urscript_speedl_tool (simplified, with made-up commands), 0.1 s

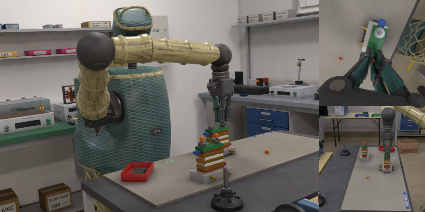R 221 262 1371, 0 100 1, -55 0 83, 7. Camera 410, -1 15 99, 100 6 0

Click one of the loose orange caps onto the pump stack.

speedl(in_tool([0.001, 0.000, 0.041, 0.00, 0.00, 0.00]), a=5)
rq_move(254)
